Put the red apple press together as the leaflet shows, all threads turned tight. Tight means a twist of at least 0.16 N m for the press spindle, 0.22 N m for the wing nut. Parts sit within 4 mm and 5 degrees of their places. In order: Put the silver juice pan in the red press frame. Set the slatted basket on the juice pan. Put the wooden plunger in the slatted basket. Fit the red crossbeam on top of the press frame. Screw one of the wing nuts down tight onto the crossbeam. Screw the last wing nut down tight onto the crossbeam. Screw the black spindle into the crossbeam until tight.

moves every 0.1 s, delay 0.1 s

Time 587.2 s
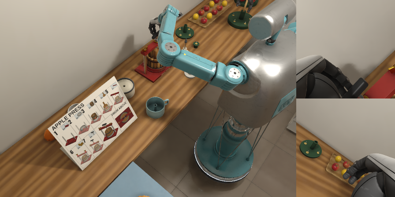C553 R651721602500600500441500581071t515504624i521589625m504589625e735690567 L511730548499600500574501433017t515470624i521438626m504440626e523687458

L487500495t500512500i500485499m500484499
L479500498500500499500t500516500i500482500m500483500
L473501504t500517500i500482500m500483500
L471501513t500517500i500484500m500484500
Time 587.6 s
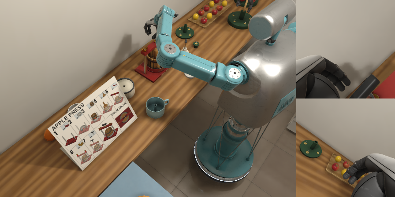C553 R651721602500600500441500581071t515504624i521589625m504589625e735690567 L505730546500600499574499433047t515485624i521422625m504423625e522688457

L474500521500499500500t500513500
L485500527t500508499i500495500e513500530
L497501530501498501500e516498532
L511500528501498501500t501500500
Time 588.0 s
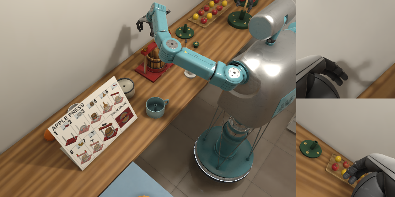C553 R651721602500600500441500581071t515504624i521589625m504589625e735690567 L496730555501600499575499433079t514503624i521410625m504410625e525689466

L522500522
L529500510500499500500t503498501
L532500496500498500500
L525499482t503499500
